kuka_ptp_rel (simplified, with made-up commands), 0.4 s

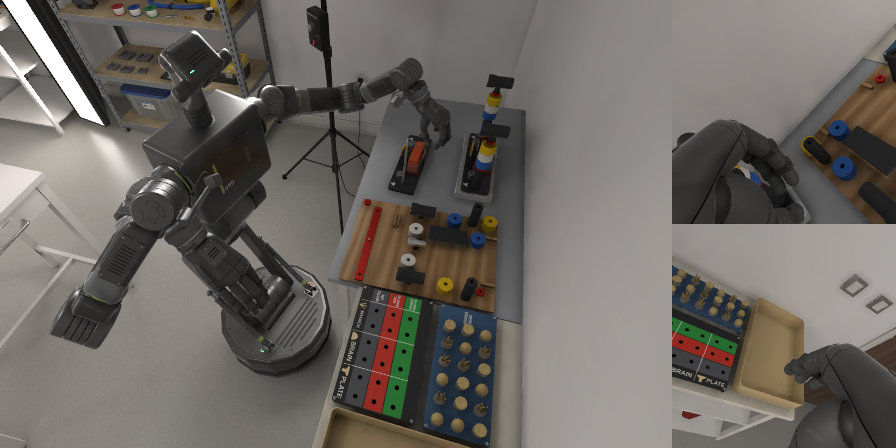R joints 97 64 -47 115 -95 110 -134, 381 -306 449, 0 0 -100, 100 0 0, 96, tips 15 -12 123, 21 106 124, 4 106 125, -13 107 122, -28 104 102. L joints 40 60 -6 103 61 -90 16, 479 429 295, 7 -3 -100, -100 0 -7, 14, tips 15 -32 125, 23 -61 125, 6 -62 125, -10 -40 66, -22 -39 59. Torso joints 382. Base. Camera 770 -511 1126, -36 50 -79, 84 54 -5

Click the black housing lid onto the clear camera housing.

R: PTP_REL {A1 -0.07, A2 0.04, A3 0.00, A4 0.05, A5 -0.01, A6 -0.05, A7 0.01}
L: PTP_REL {A1 13.69, A2 4.49, A3 -18.62, A4 2.24, A5 3.88, A6 5.11, A7 3.90}
L: GRIP(14.2)
